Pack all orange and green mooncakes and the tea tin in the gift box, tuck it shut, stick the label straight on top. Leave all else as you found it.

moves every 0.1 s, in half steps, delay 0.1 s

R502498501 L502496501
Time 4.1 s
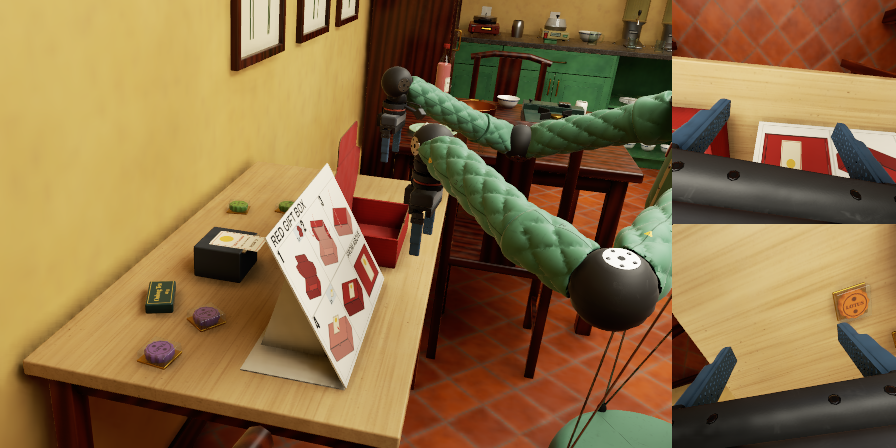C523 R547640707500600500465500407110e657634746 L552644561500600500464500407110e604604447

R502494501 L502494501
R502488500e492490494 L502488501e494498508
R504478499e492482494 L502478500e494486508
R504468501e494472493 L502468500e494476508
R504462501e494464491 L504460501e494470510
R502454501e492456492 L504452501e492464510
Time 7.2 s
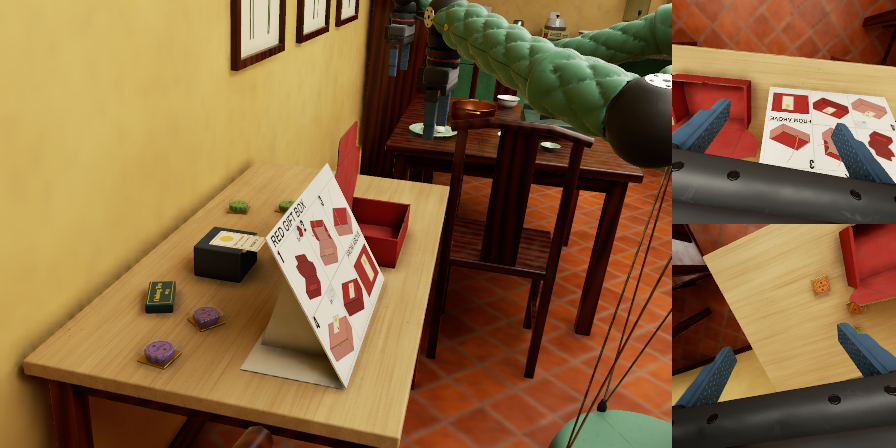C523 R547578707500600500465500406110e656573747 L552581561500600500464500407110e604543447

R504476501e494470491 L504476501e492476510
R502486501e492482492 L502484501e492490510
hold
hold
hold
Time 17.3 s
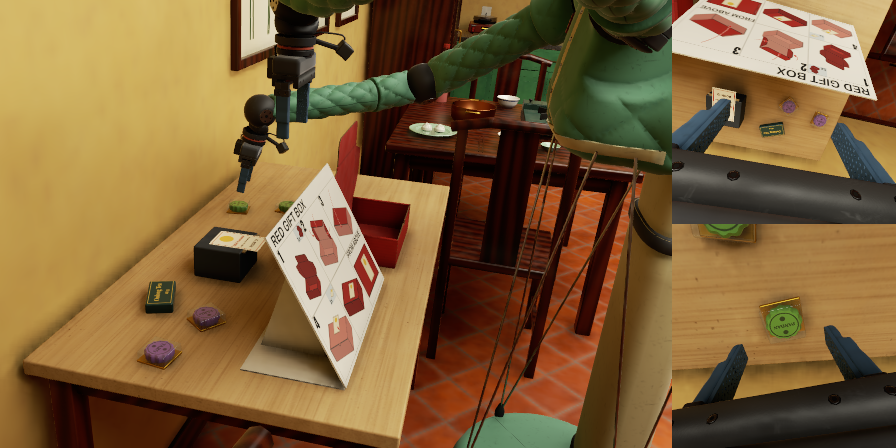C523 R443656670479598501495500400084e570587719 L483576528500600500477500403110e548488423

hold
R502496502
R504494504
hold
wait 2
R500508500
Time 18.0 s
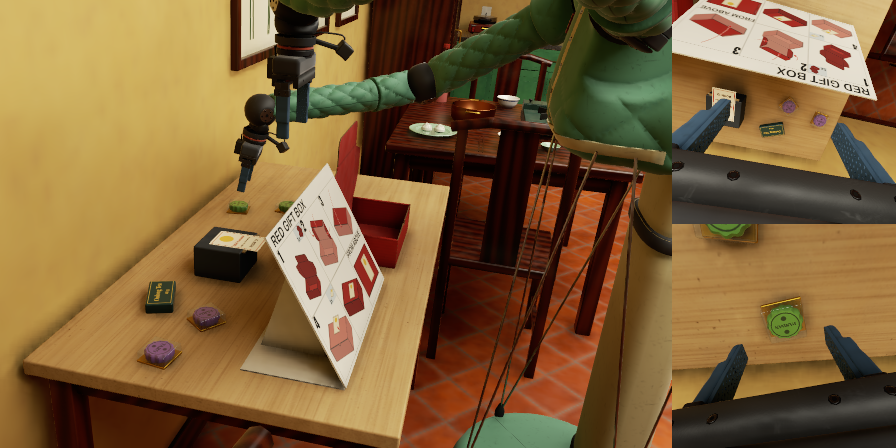C523 R443656670479598501495500400084e571587720 L483576528500600500477500403110e548488423

R496522500
R494540501
R490554501
R490558501
R492550503
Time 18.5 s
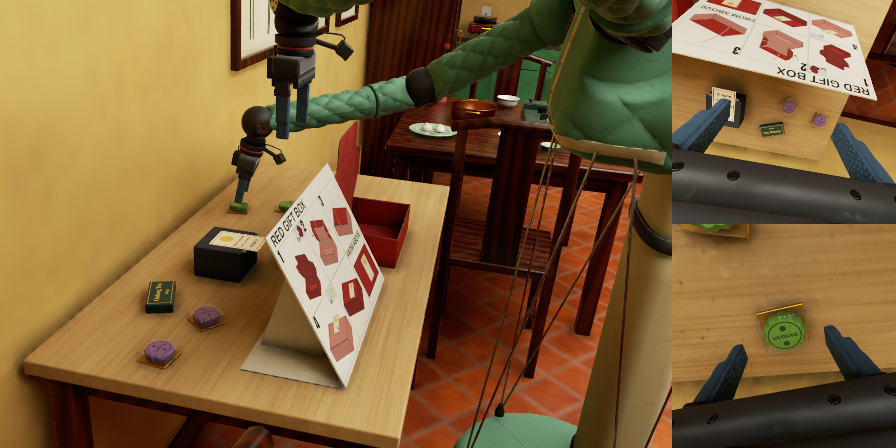C523 R441666670480598501495500400084e570589716 L483576528500600500477500403110e548488423

R494534503
R498518500
hold
hold
R502498502500500500460
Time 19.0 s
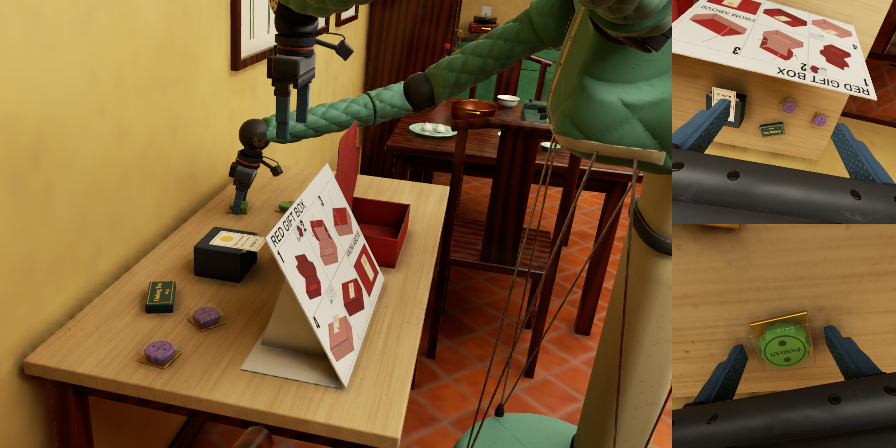C523 R439673670480598501495500400084e568592711 L483576528500600500477500403110e548488424

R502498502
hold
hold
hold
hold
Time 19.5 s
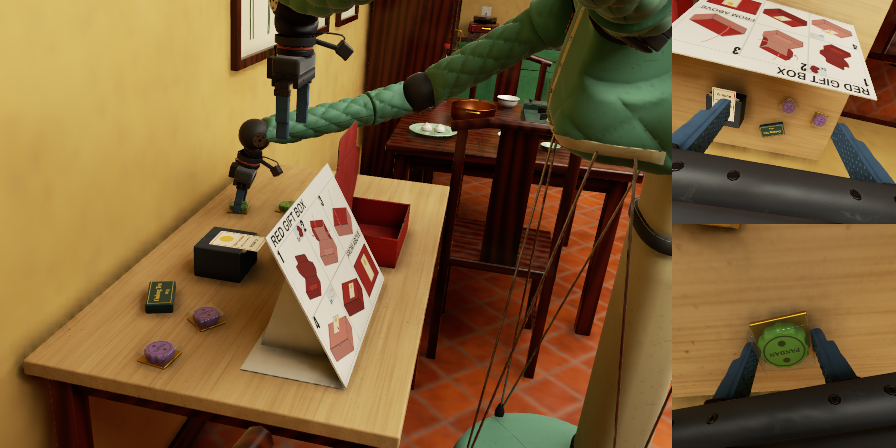C523 R439673670480598501495500400057e568592711 L483576528500600500477500403110e548488424

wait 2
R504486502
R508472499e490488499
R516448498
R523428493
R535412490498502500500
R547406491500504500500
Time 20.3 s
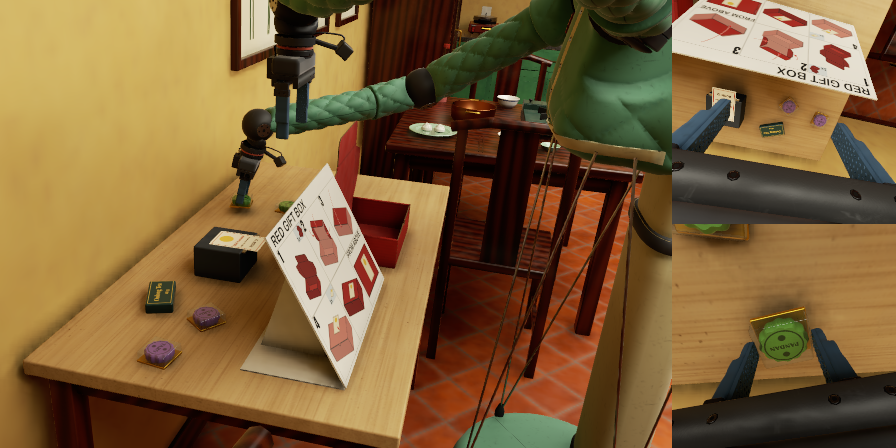C523 R442664669479598501495500400058e570589717 L483576528500600500477500403110e548488423

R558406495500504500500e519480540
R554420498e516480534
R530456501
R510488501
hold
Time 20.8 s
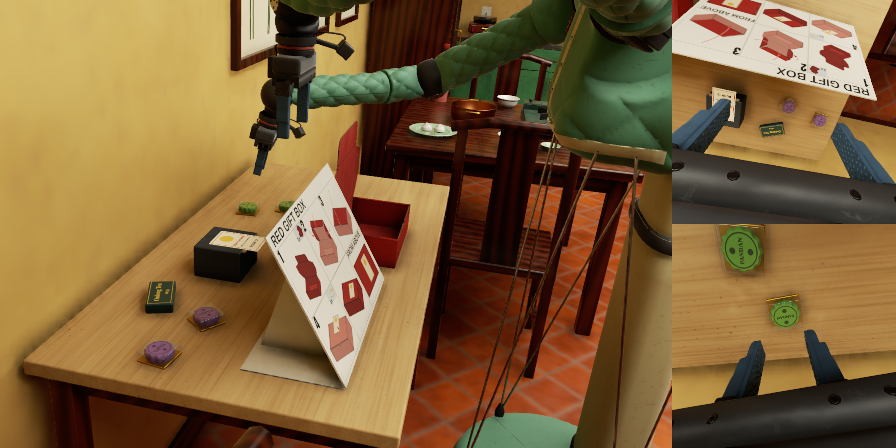C523 R454644668479598502493500400044e577585728 L483576528500600500477500403110e548488423

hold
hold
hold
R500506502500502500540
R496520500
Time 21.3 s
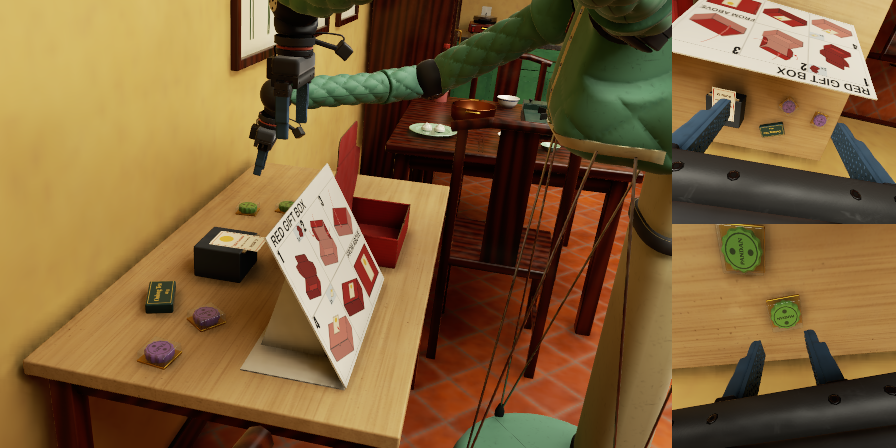C523 R454645668479598502493500400044e577585728 L483576528500600500477500403110e548488424

R490538499500504500500
R486546500500506500500
R488540501498506500500
R494528501498504502500
R500514502500502502500
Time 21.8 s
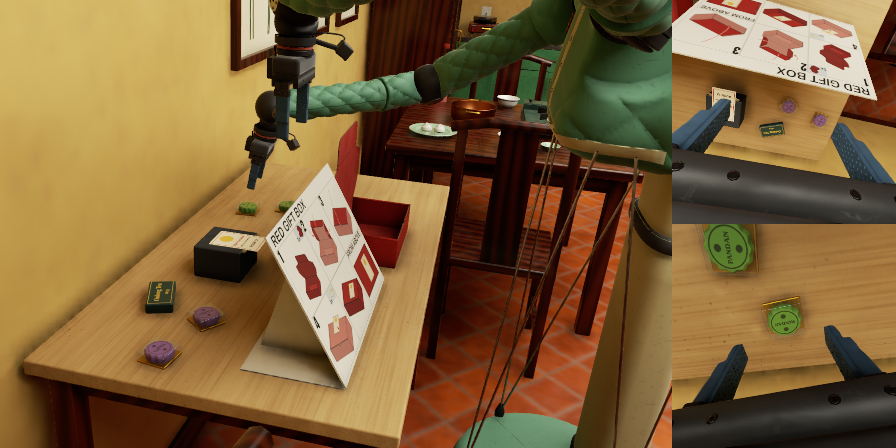C523 R450654668480598502489500401084e575588723 L483576528500600500477500403110e548488424

R502502502
hold
hold
R500508502
R496522502
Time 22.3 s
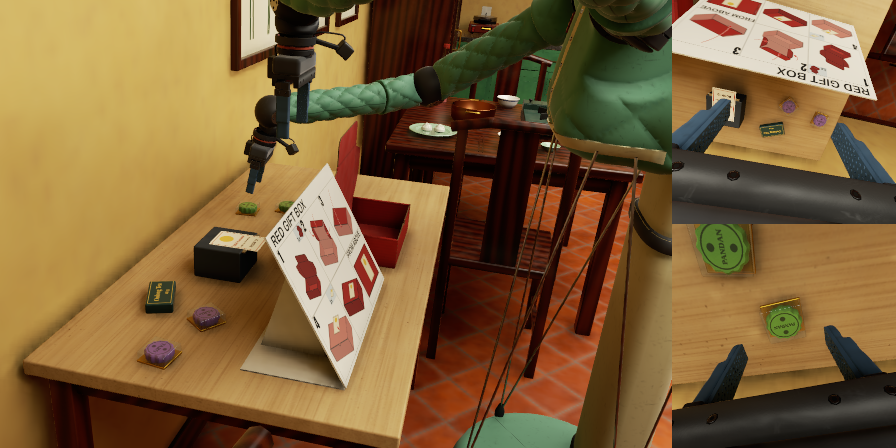C523 R450656668479598503488500401084e575589722 L483576528500600500477500403110e548488424

R492542503
R490554503
R490558501e480514462
R492548503
R494532503
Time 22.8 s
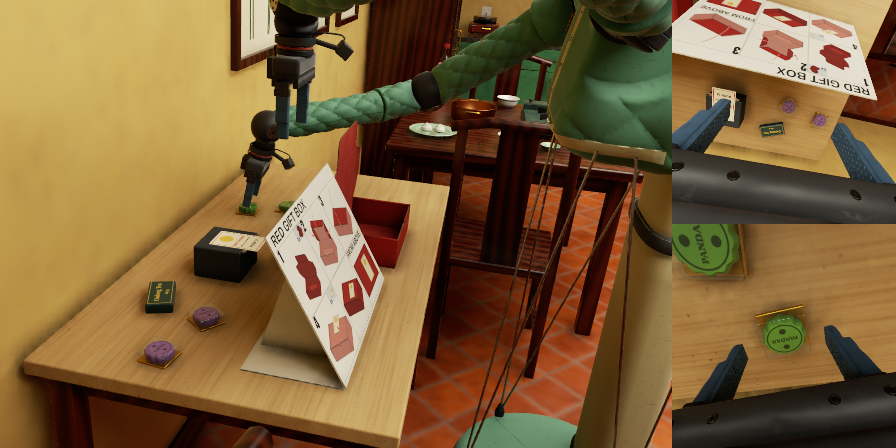C523 R447668668480598502488500401084e574592717 L483576528500600500477500403110e548488424

R498518500
R502506500
hold
hold
R502496502500500500460
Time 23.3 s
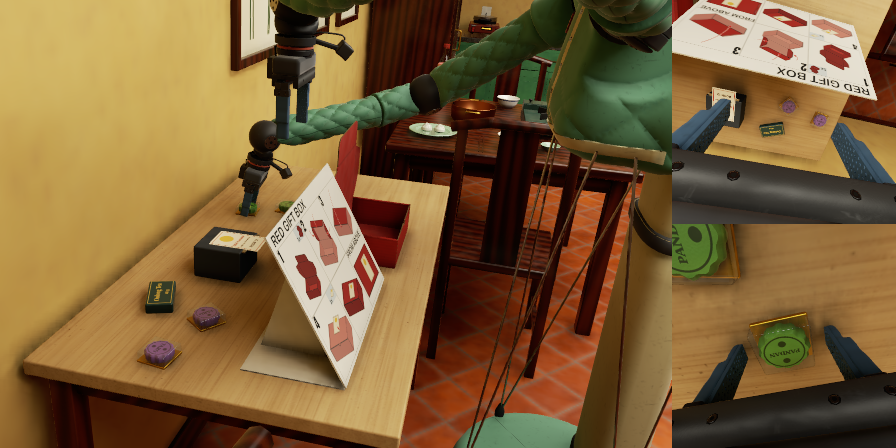C523 R446673668479598503488500401084e573594715 L483576528500600500477500403110e548488424

hold
hold
R502498502
hold
hold
R504486502
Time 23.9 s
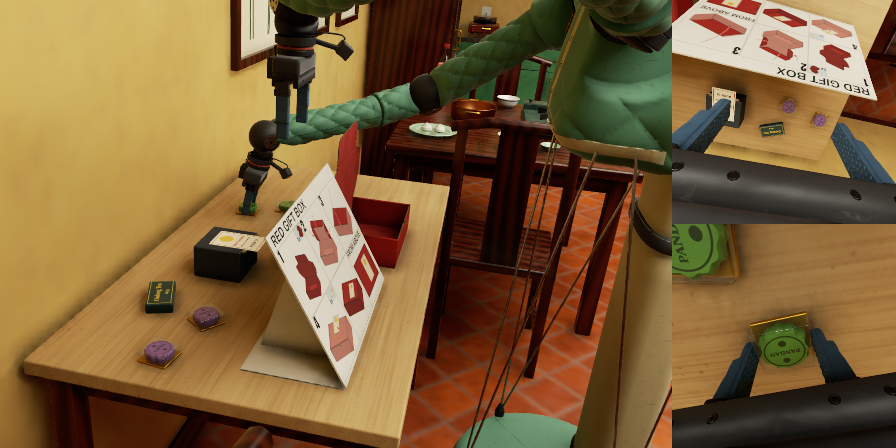C523 R446673668479598503488500401057e573594715 L483576528500600500477500403110e548488424

R508472501
R517450506
R531432508500502500500
R548416517
R563412521498502500500e530476553
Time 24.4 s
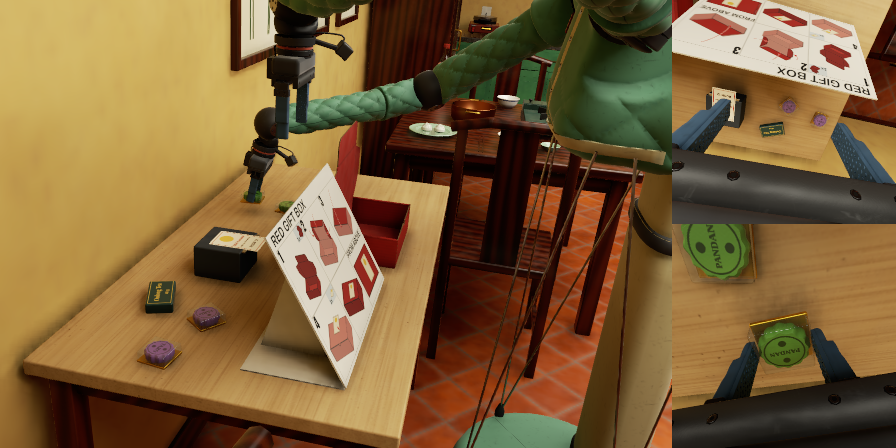C523 R451662670479598503487500401057e576592721 L483576528500600500477500403110e548488424

R569412522e535472558
R573414522
R577416519500502498500
R579416519
R582420517500502498500
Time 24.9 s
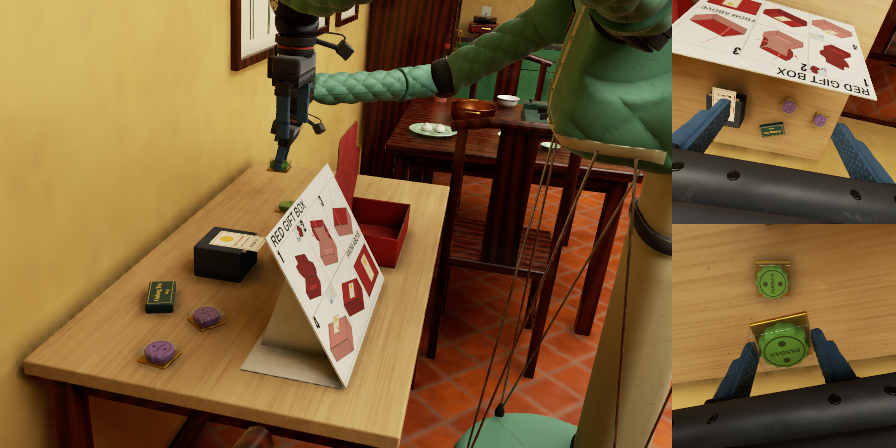C523 R469640675479598503486500401057e588585738 L483576528500600500477500403110e548488423

R584424514
R590428512500502500500
R592432510500502500500e545472543
R595438507500502498500e545472541
R601442502500502498500e549474539
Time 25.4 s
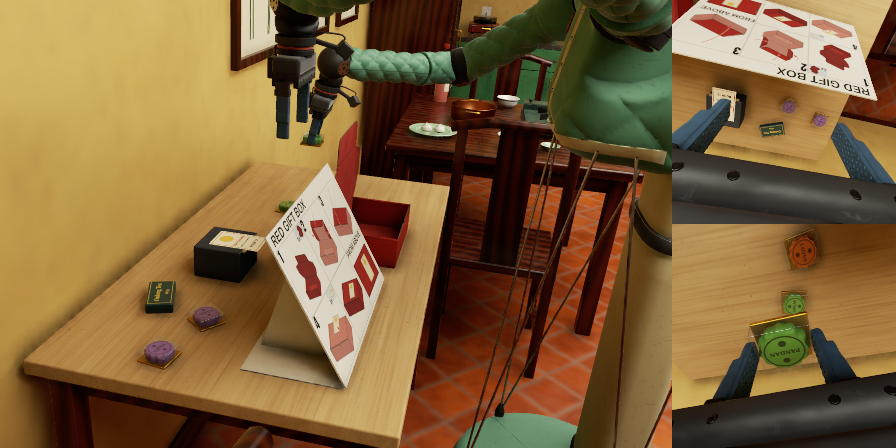C523 R489623678479598504484500401057e602578751 L483576528500600500477500403110e548488423

R606454496e552482534
R606464490498502500500e552484530
R609476483
R608488475500502498500
R601506464500502498500
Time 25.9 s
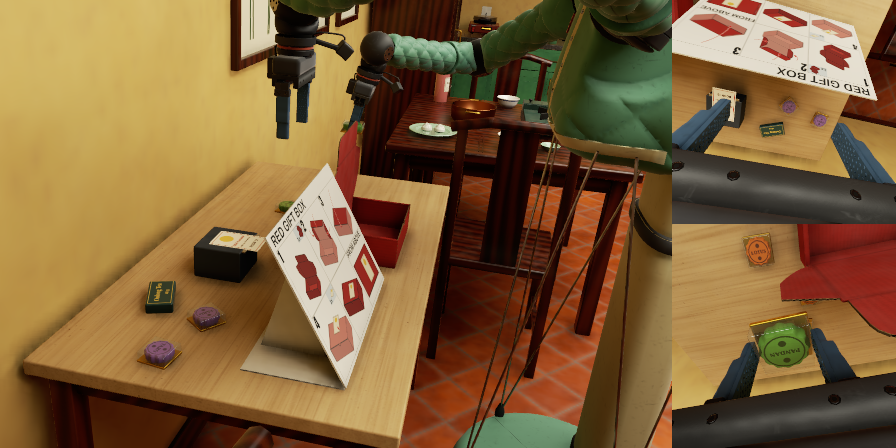C523 R519612675479598504482500402057e618572762 L483576528500600500477500403110e548488424

R589524451500502498500
R568542442500502498500
R549558432500502500500
R520570427500502500500
R498574430500502500500e462562448
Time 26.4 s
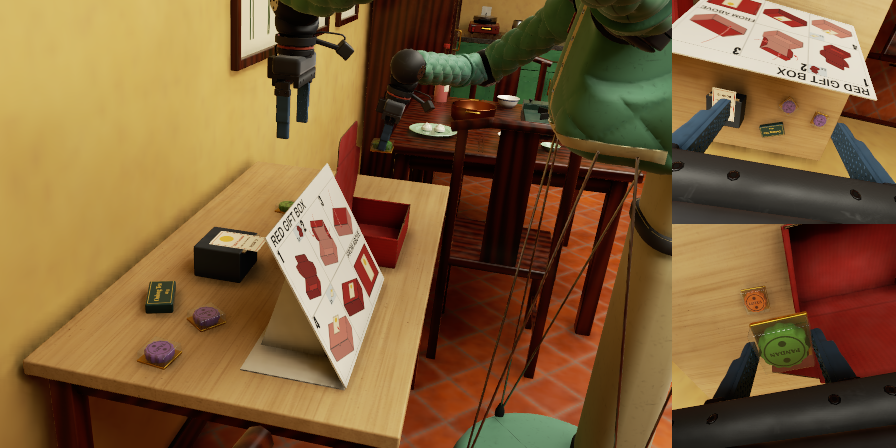C523 R536620663480598504480500402057e624579760 L483576528500600500477500403110e548488424

R480580432e455560443
R473580437498502500500e459558440
R469582439e461558440
R470580447500502502500e467552443
R473584459e476546450
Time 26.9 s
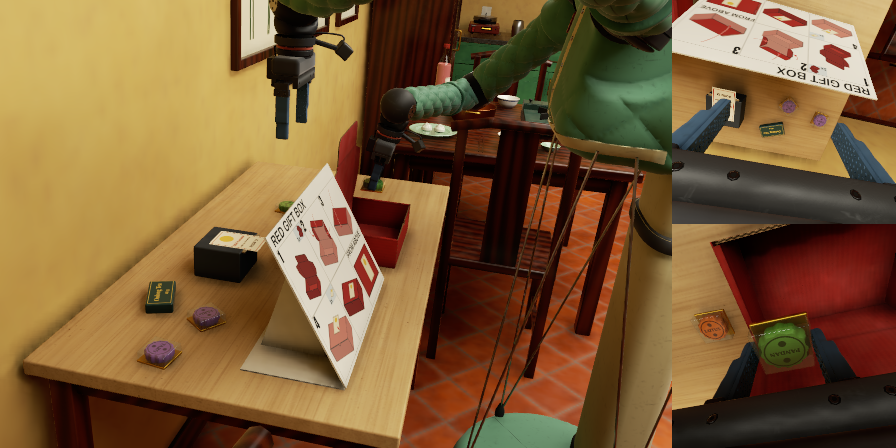C523 R530644643480598504478500402057e615595745 L483576528500600500477500403110e548488424

R479580476e487536461
R485580492e497528472
R488574501e501522478
R490562503e502518482
R493548505e498514486
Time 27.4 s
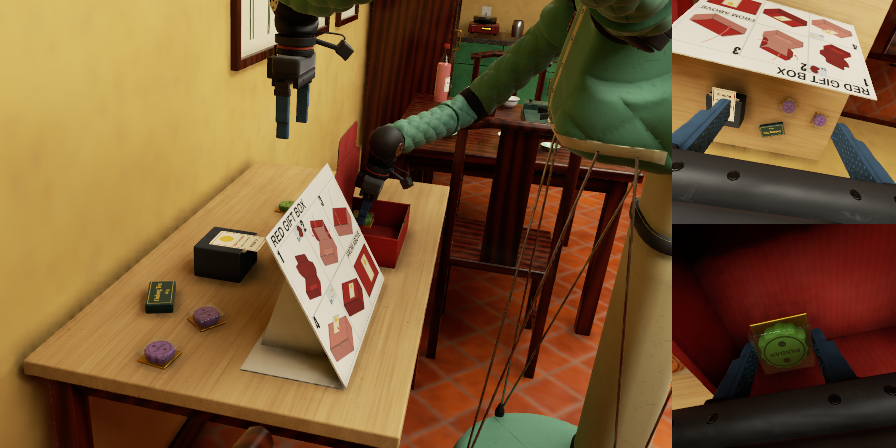C523 R525664639480598505478500402057e613604736 L483576528500600500477500403110e548488424

R494530503e495508491
R498516502500500500512
R500504502
hold
hold
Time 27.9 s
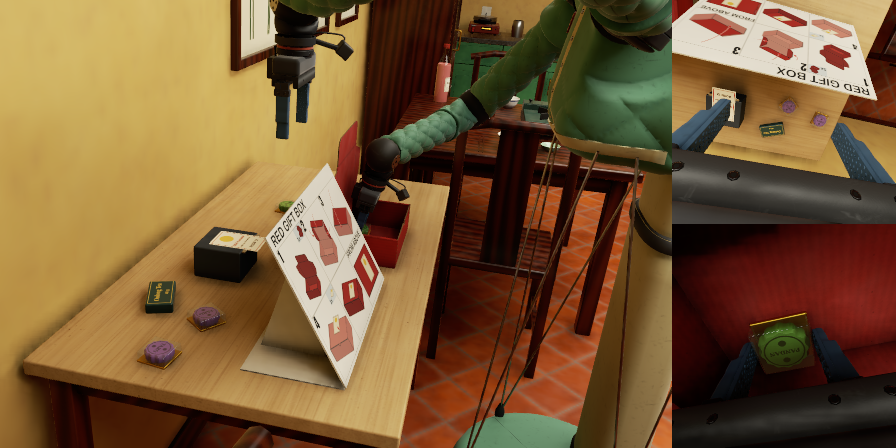C523 R523672639480598505478500402069e613606735 L483576528500600500477500403110e548488424

hold
hold
R504486500
R506470499
R510448501
R515430506
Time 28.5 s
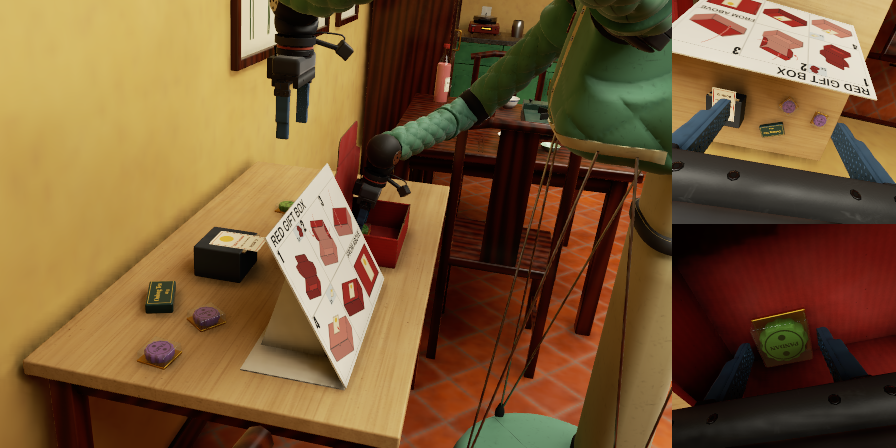C523 R524668639480598505478500402069e613605735 L483576528500600500477500403110e548488424

R522414514500502500500
R525408525e500466532
R526406535500502500500e505458540
R528408547500504500500e511454543
R525406556e515452547
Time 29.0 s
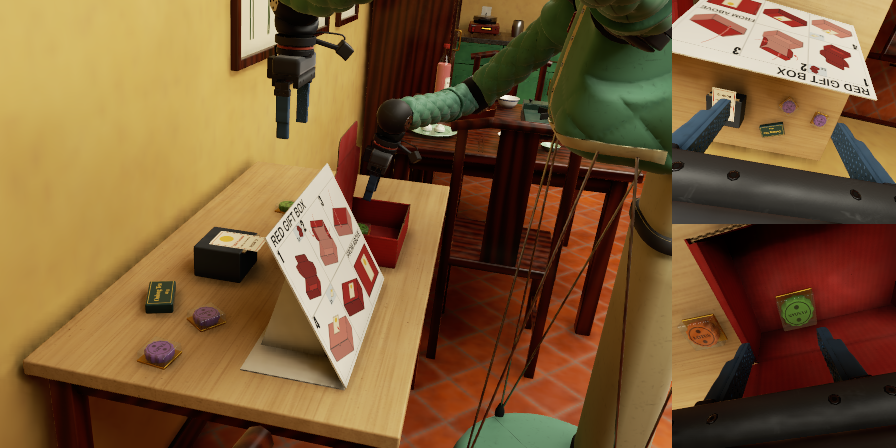C523 R530645644480598505477500403069e614598743 L483576528500600500477500403110e548487424

R521412560500502500515e515450547
R514418565500502500500e517446546
R504420572500504500500
R491426578
R477436579500504498500
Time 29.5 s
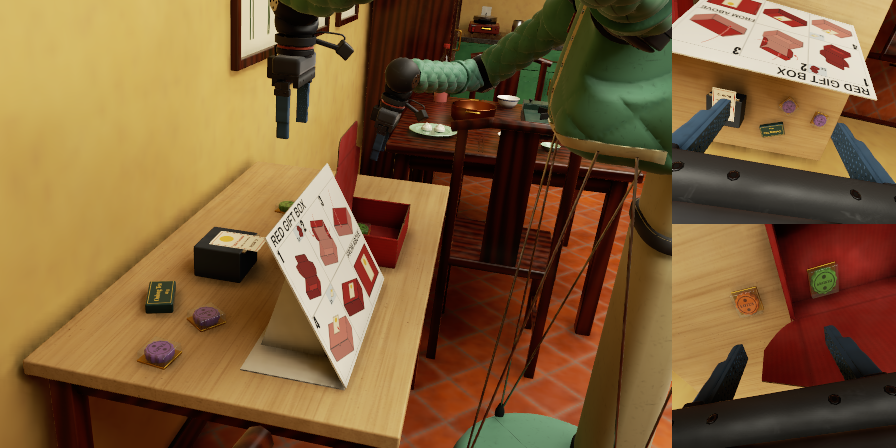C523 R532623662479598505474500403084e621583756 L483576528500600500477500403110e548488424

R461450579
R444460577500502500500
R431480564500502500500
R421498551500504500500
R416518536e451510477
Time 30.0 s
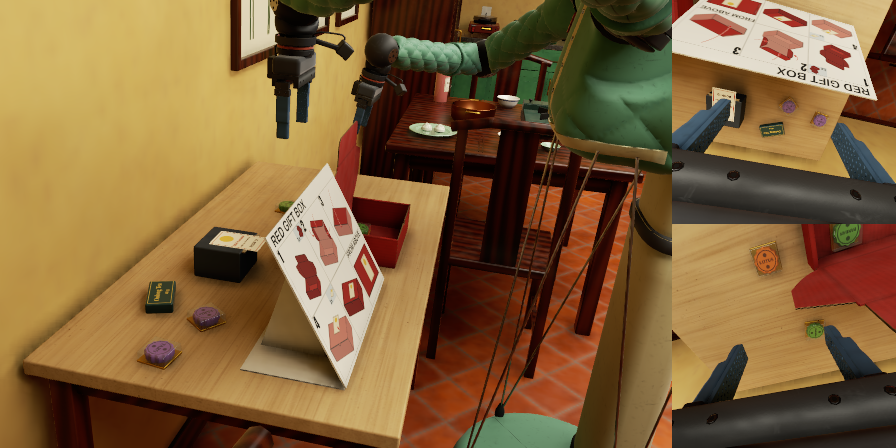C523 R518614680480598505472500404084e622573763 L483576528500600500477500403110e548488424

R410534520500504502500e442518468
R414550506
R421560493500502502500
R428570484502502502500
R437576477502504502500
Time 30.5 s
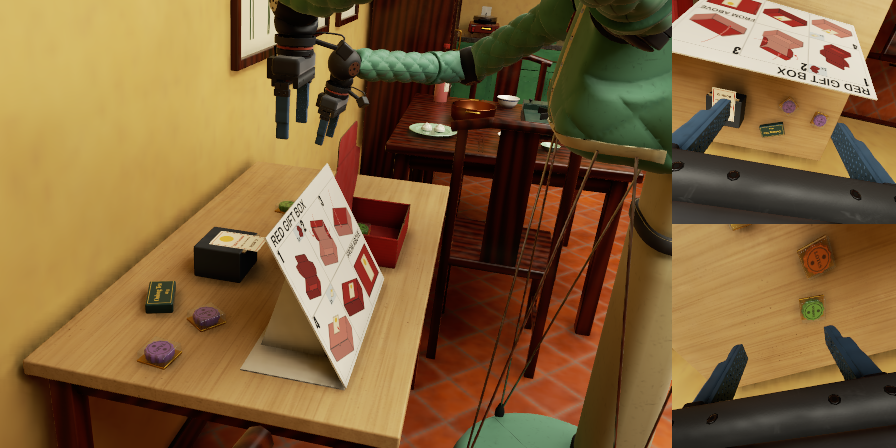C523 R497624684481598506469499405084e610578755 L483576528500600500477500403110e548488424

R442584472
R448586472500502502500
R454588471500502502500e455540445
R463582472e460534448
R475560479500502502500
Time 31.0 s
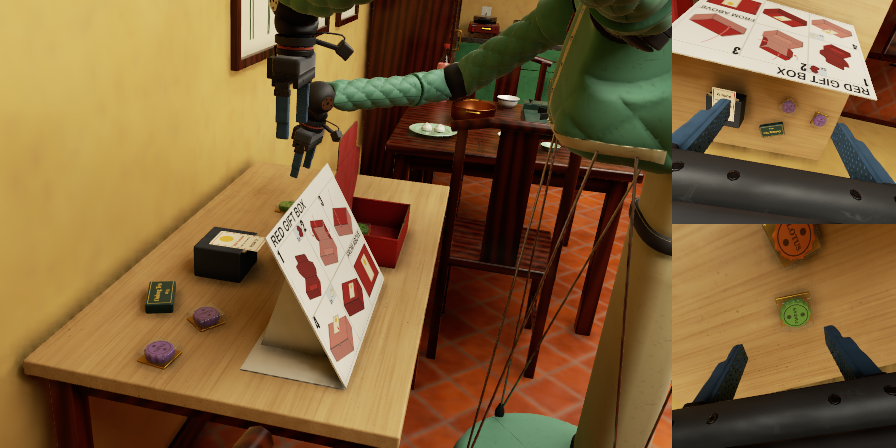C523 R482646677481598507467500406084e599588742 L483576528500600500477500403110e548488424

R486540484
R495516493
hold
R502498502
hold
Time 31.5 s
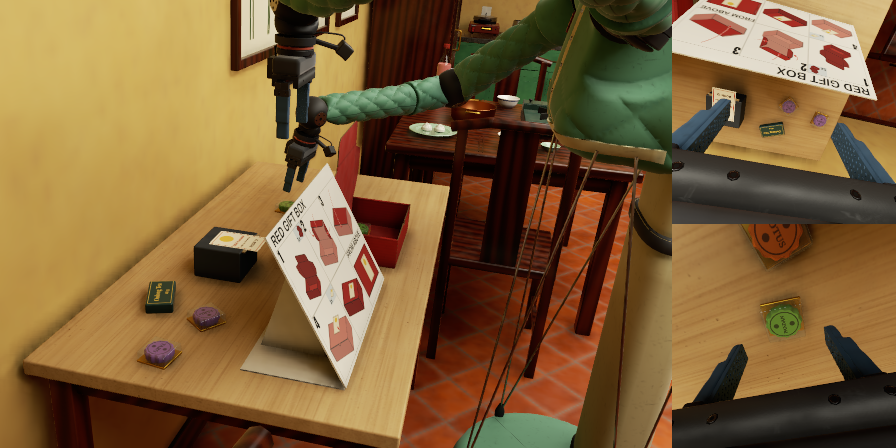C523 R477656674480598507466500406084e596592737 L483576528500600500477500403110e548488424

R502500502
R500510502500502500500
R498522502
R494540503500502500500
R493554505500502500500
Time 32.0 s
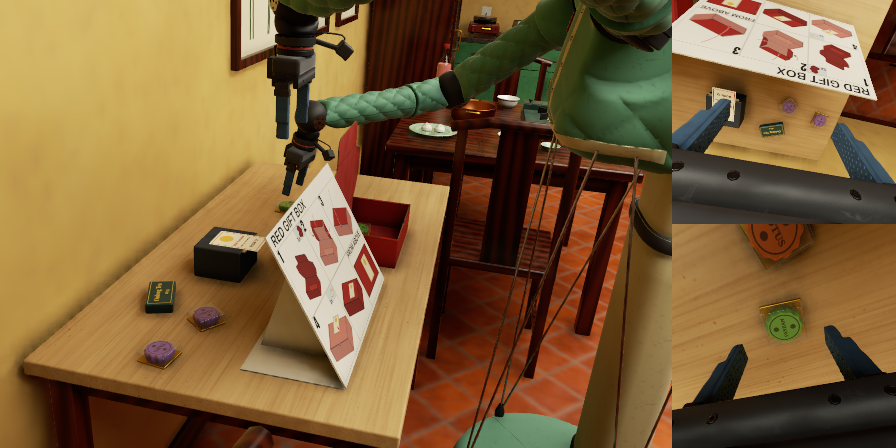C523 R477659674480598507465500406084e596593736 L483576528500600500477500403110e548488424

R493558505
R491552505
R494534505
R500518502
R502504502
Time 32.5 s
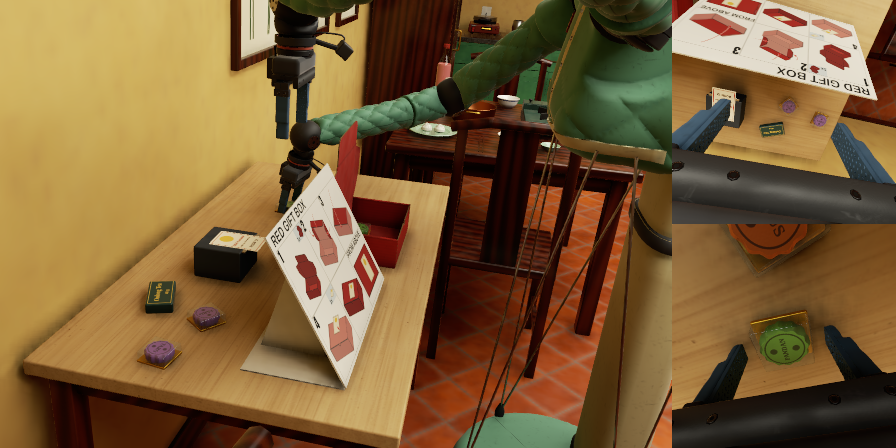C523 R474672675481598508464500407084e595598731 L483576528500600500477500403110e548488424

R502500500
R502498500500500500460e487498493
Re487498495
hold
hold
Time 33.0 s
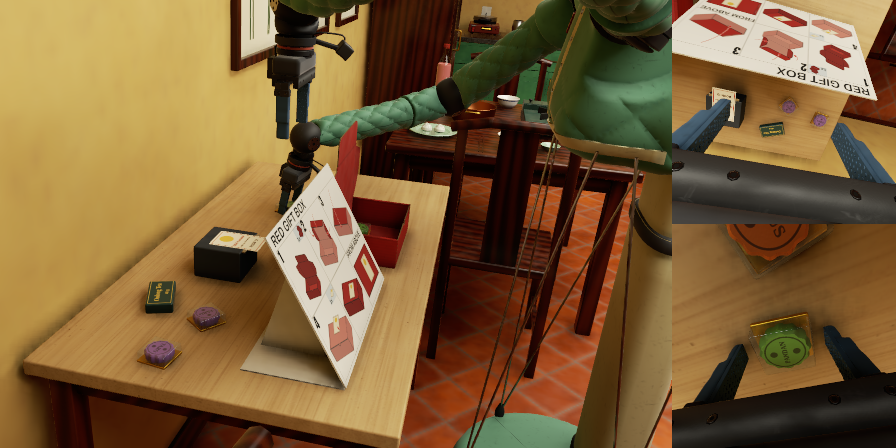C523 R474673675481598508464500407072e594598731 L483576528500600500477500403110e548488424

hold
hold
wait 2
R502486502
R504472502
R509446507
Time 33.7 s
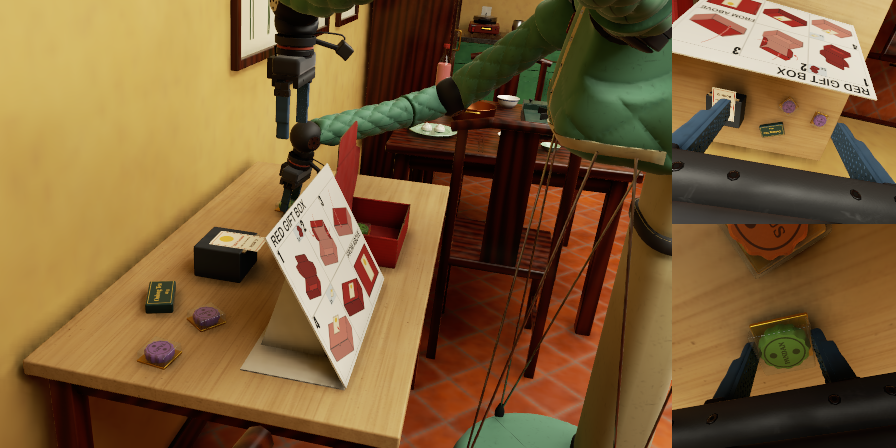C523 R474672675481598508464500407057e595597732 L483576528500600500477500403110e548488424

R516426512
R523408522498498500500
R531402527e511460539
R540400530500498500500
R547400527500496500500
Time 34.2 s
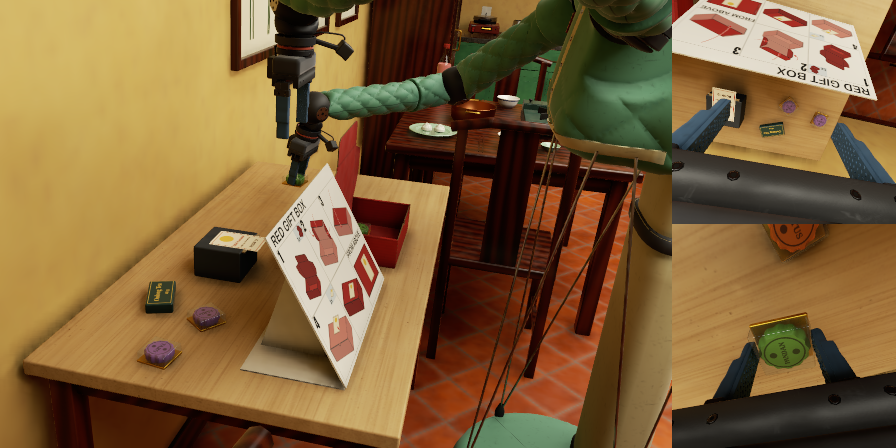C523 R479654678480598507465500406057e598591740 L483576528500600500477500403110e548488424

R557408524
R565410523500498498500
R576420517500498498500
R584426514500498500500e543462543
R592434510500496500500
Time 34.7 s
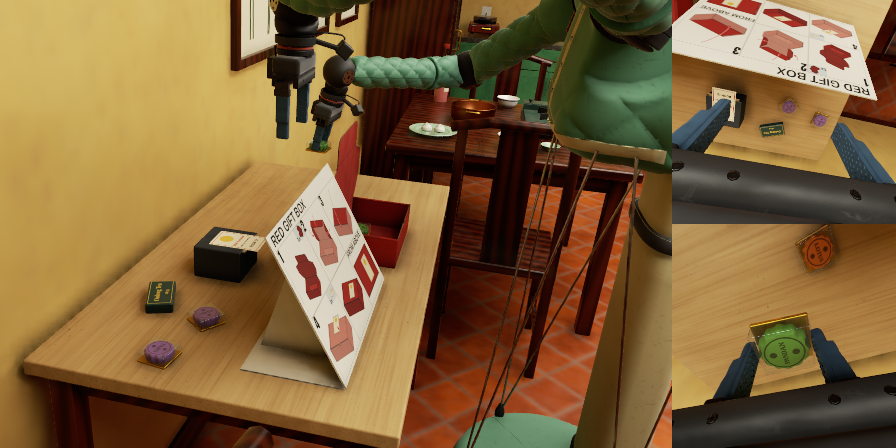C523 R496628684480598507468500405057e609580753 L483576528500600500477500403110e548488423

R597442503
R602454494500498498500
R603466484500498498500
R599480466500496498500
R589496451
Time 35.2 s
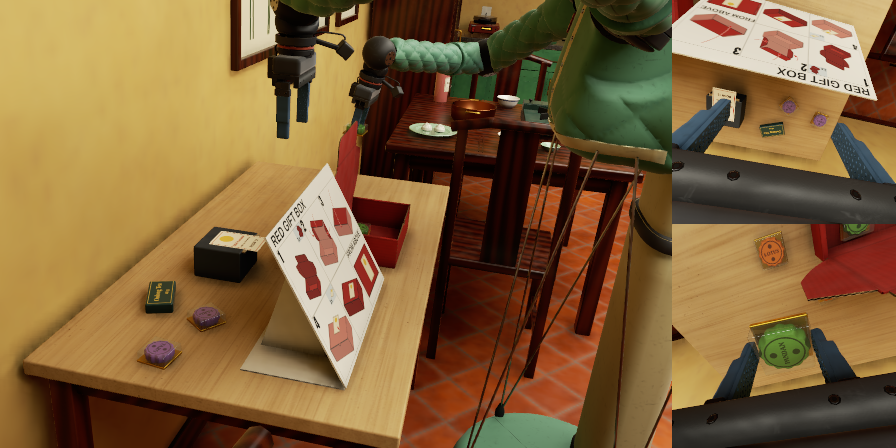C523 R521615683479598506470500405057e624572764 L483576528500600500477500403110e548488424

R575514433500498500500e503520492
R555528421498498500500
R536540409500496500500
R516546408500496498500
R501554407
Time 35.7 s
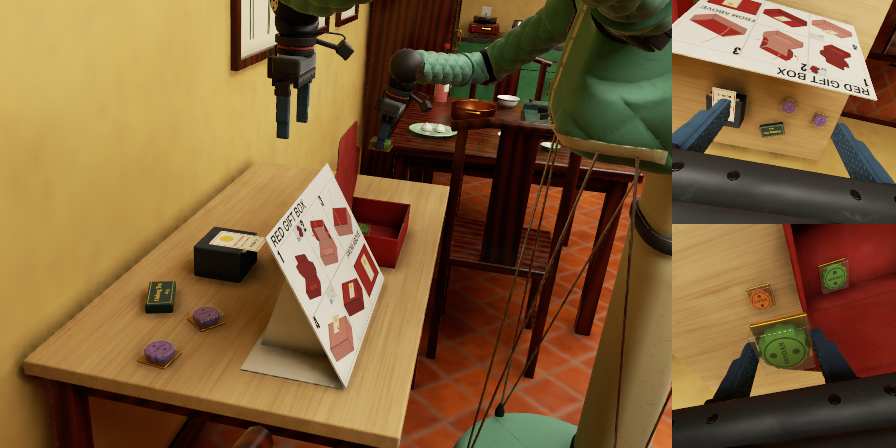C523 R536621666479598506473500404057e625578761 L483576528500600500477500403110e548488424

R491556406498498500500
R483556407500496502500e442562432
R478556412
R472556413500498500500
R468556415498496500500
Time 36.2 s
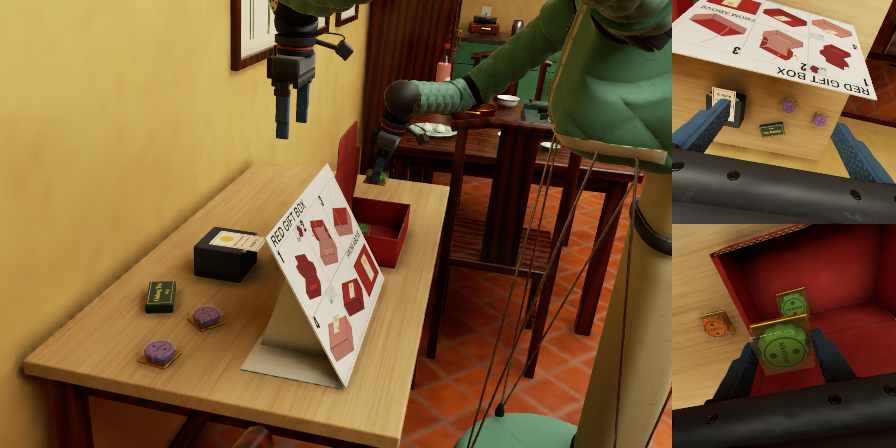C523 R532637639480598506475500403057e612595743 L483576528500600500477500403110e548488424

R466558417
R467558425e454538431
R471564439500498502500
R476566463
R484570486
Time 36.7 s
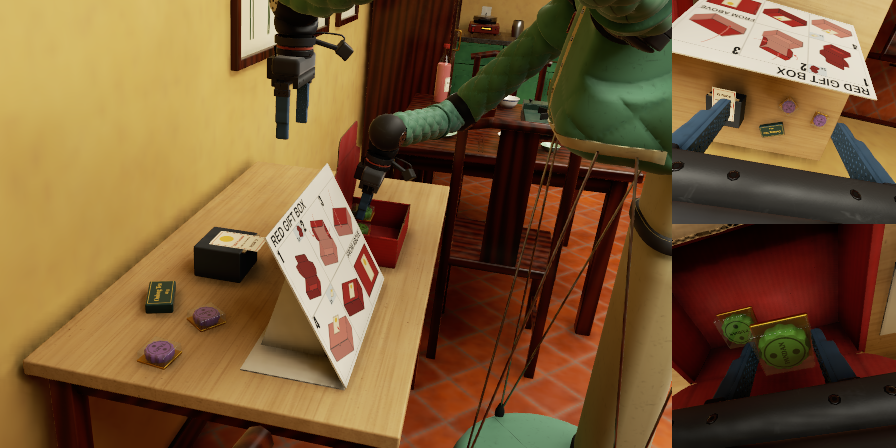C523 R523654619480598505477500403057e600607725 L483576527500600500477500403110e547488424

R490570499
R490562503
R490548503e497506488
R494532503
R496516504500500500512
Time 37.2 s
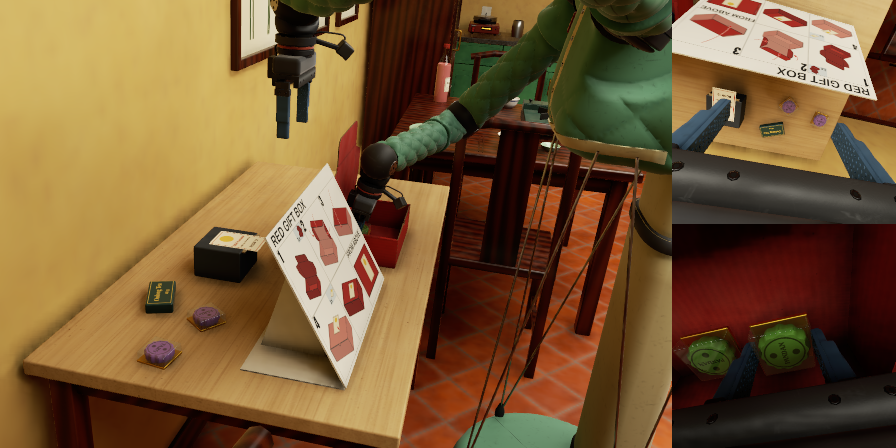C523 R519671619480598505477500403057e602612720 L483576528500600500477500403110e547487424

hold
hold
hold
hold
hold
R504484500
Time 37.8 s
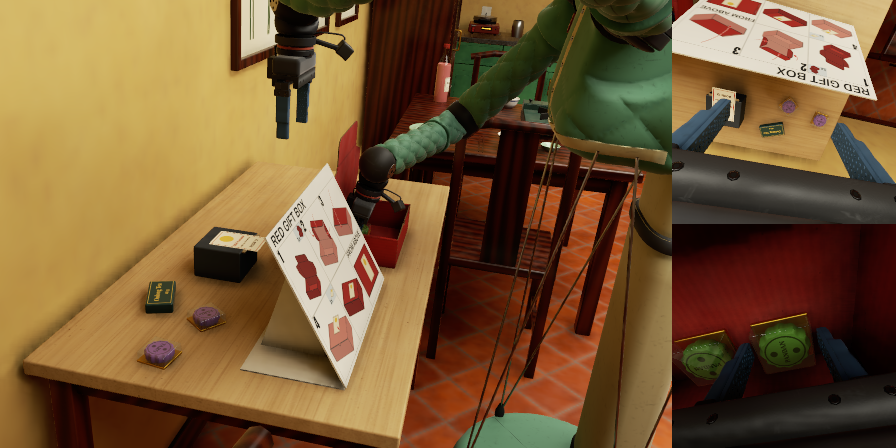C523 R519672619480598505477500403069e602612720 L483576528500600500477500403110e547487424

R508468499
R515446504500496500500
R523428509498492500500
R537422524498484500500e501466544
R551424540500474500500e512452565
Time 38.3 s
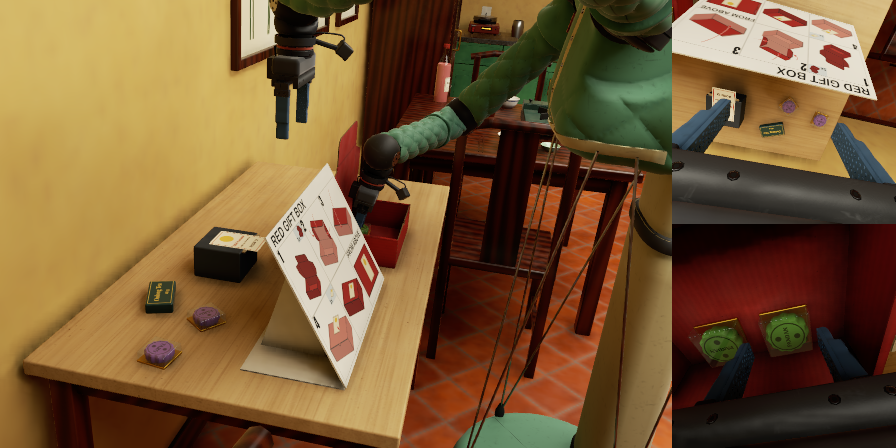C523 R521664619480598504479500402069e602610723 L483576528500600500477500403110e547487424

R559432560500464500500e527442579
R561438573500460500515e541432590
R554446582500458500500e547424591
R547448591500458500500e553414591
R533454597500458498500
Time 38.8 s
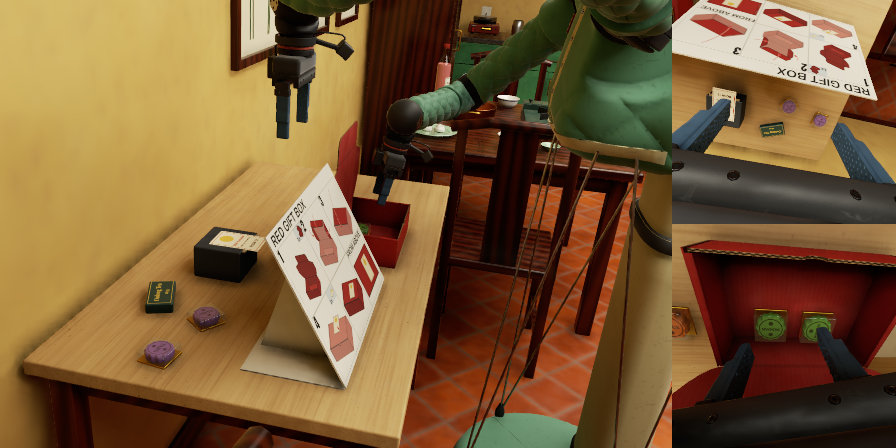C523 R535645635479598497511500401075e611593745 L483576528500600500477500403110e548488424

R520462602500458498500
R504472606500458500500
R490476608500458500500
R474486606500458500500
R460492605500458500500
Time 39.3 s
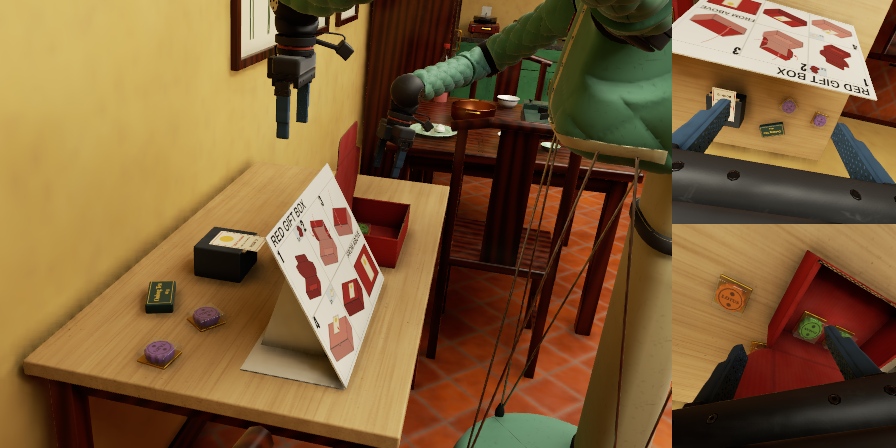C523 R539636661482598490548500412084e627570765 L483576528500600500477500403110e548488424

R446502593500460500500
R431506584500458500500
R419514566500458500500e457492493
R409520547500458500500
R408530519500456500500
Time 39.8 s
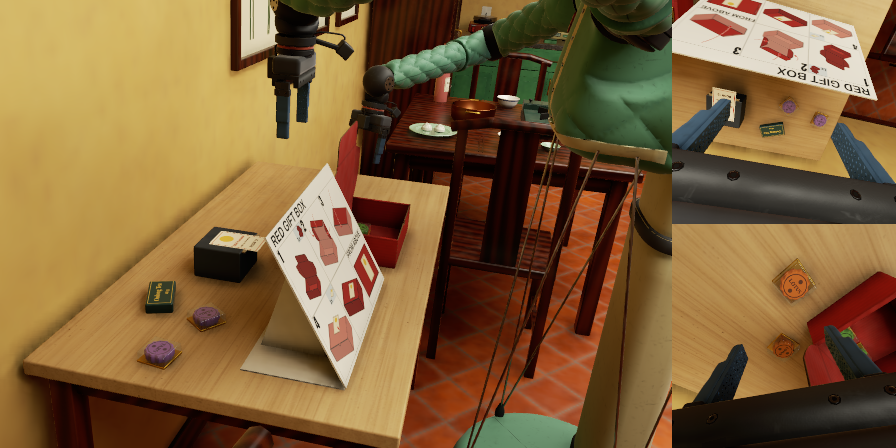C523 R523637685487598483577499437084e628560770 L483576528500600500477500403110e548488424

R412536490502458502500
R423540459502458502500
R442544434502458502500
R464546420500460502500
R482544414500462502500e427536446
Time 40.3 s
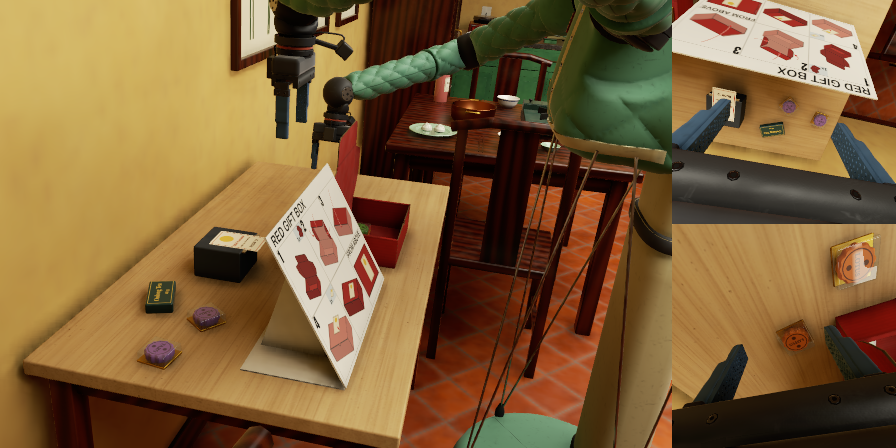C523 R502646682494598480594499467084e608568760 L483576528500600500477500403110e548488424

R496534432500472500500
R503520455500480500500
R506510481
hold
hold
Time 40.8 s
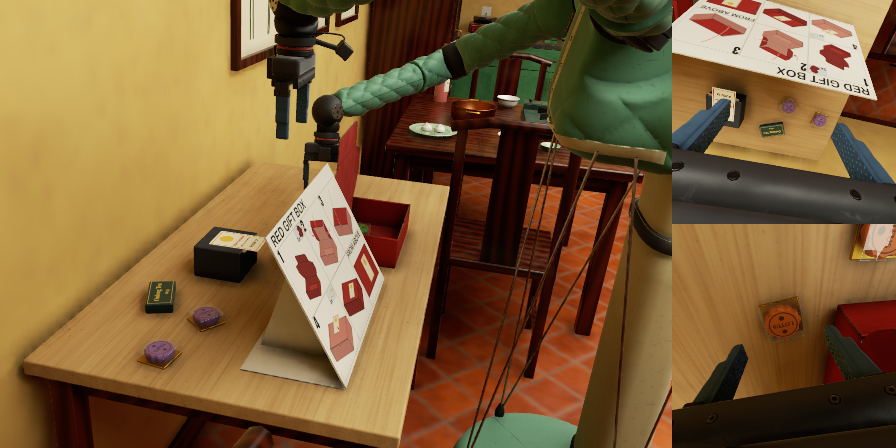C523 R498656665499598479600499494084e598574752 L483576527500600500477500403110e548488424

hold
R500508500
R500522496
R501542492
R503556490
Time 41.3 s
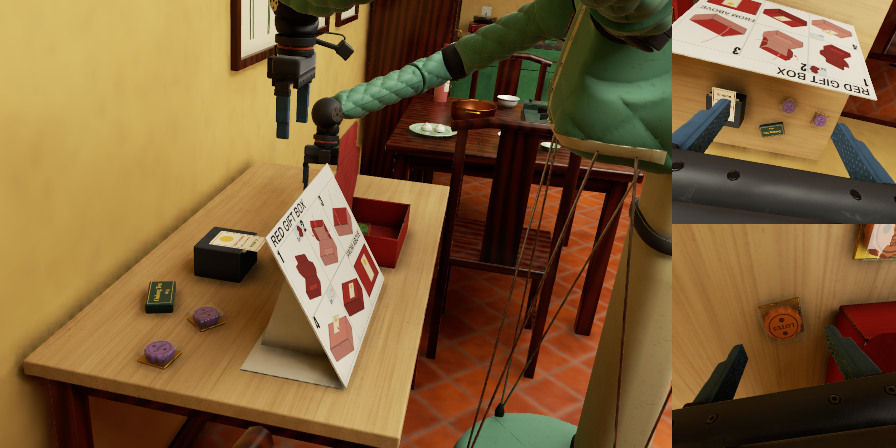C523 R498657665499598479600499493084e597575751 L483576528500600500477500403110e548488423

R501560492
R501550492
R503534494
R504518498
hold
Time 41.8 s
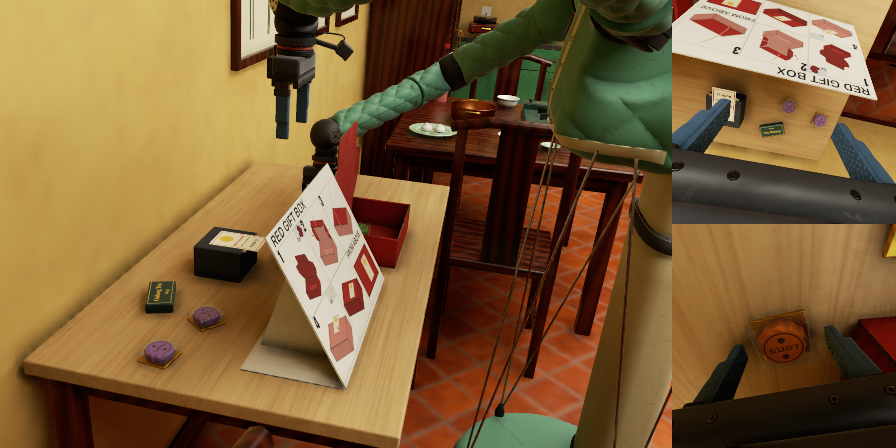C523 R498671662500598479600499493084e596581746 L483576528500600500477500403110e548488424

R502500500
R502498500500500502460
hold
hold
hold
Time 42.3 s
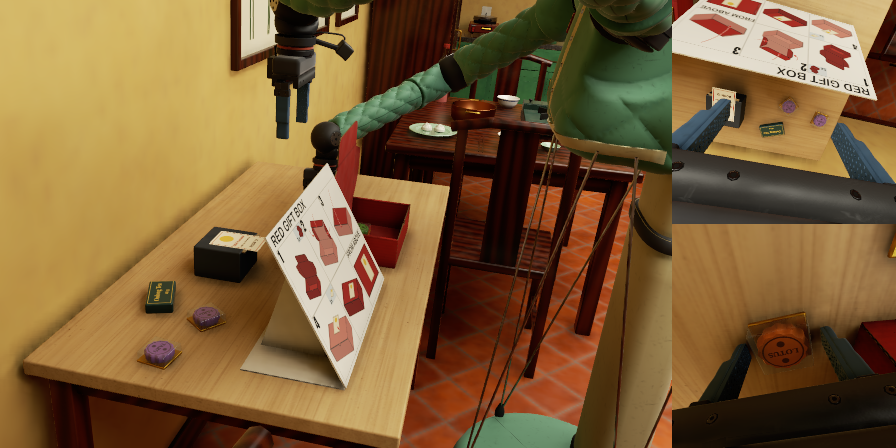C523 R498673662499598479600500493065e597582746 L483576528500600500477500403110e548488424

hold
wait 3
R502486504
R501472508500502500500
R501454522500510500500
R505440540500518500500e511470525
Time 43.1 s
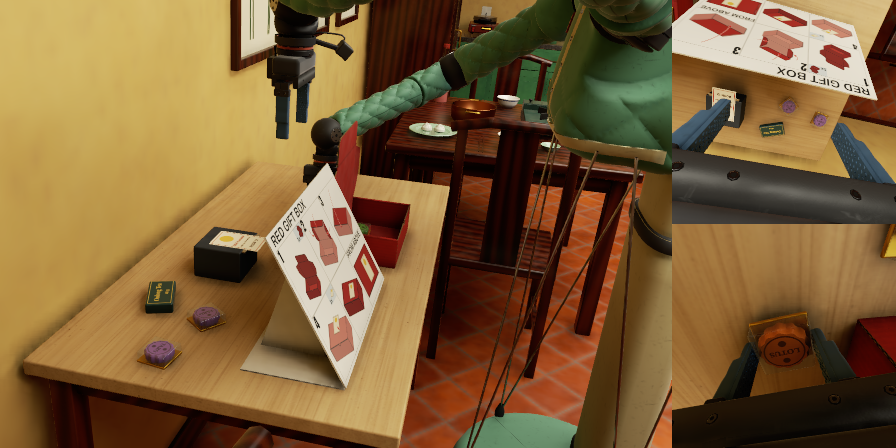C523 R498670663498598479600500492057e597581747 L483576528500600500477500403110e548488424

R507430562500528500500
R513426577500536500500
R522428582498542498500
R531424579498544500500
R546426567500544500500
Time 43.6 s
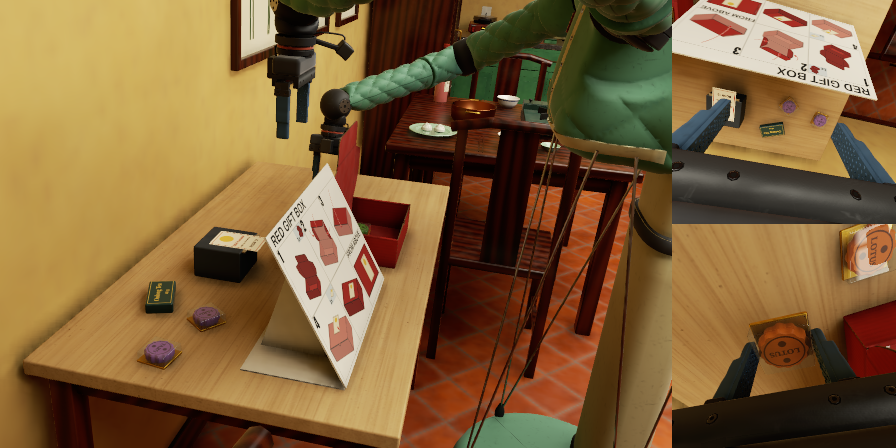C523 R501652680493598480593500463057e607571758 L483576528500600500477500403110e548488424

R559428556500544500500
R575436536500542500500
R584446514500542498500e562464533
R594458491500544498500
R595472471500542500500
